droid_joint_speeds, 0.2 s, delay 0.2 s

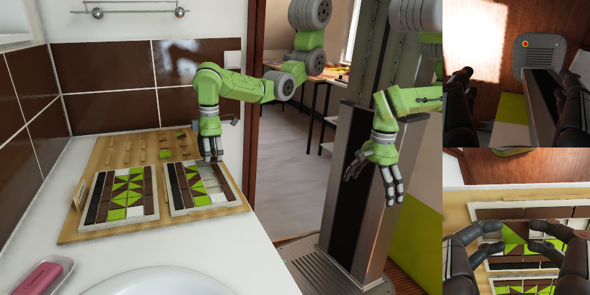R joints -14 -6 61 53 130 136 63, 515 -85 55, 2 2 -100, 17 99 2, 34, tips 18 -26 130, 18 24 130, -18 24 130, -18 -25 130. L joints 2 -62 8 148 142 115 -131, 126 200 6, 0 0 -100, 0 -100 0, 126, tips 18 74 147, 18 -74 147, -18 -74 147, -18 74 147. Torso joints 730. Base. Camera 804 660 456, -37 -83 -41, -91 41 -2

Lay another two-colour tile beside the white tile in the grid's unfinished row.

[-0.36, 0.68, -0.62, -0.23, 0.25, -0.40, 0.61, 0.85, 0.000, 0.000, 0.000, 0.000, 0.000, 0.000, 0.000, 0.000, 0.000, 0.000, 0.000, 0.000, -0.01, 0.00, 0.00, 0.00, 0.00, 0.00, 0.01, 0.00, 0.000, 0.000, 0.000, 0.000, 0.000, 0.000, 0.000, 0.000, 0.000, 0.000, 0.000, 0.000, 0.000, 0.000, 0.000, 0.00]
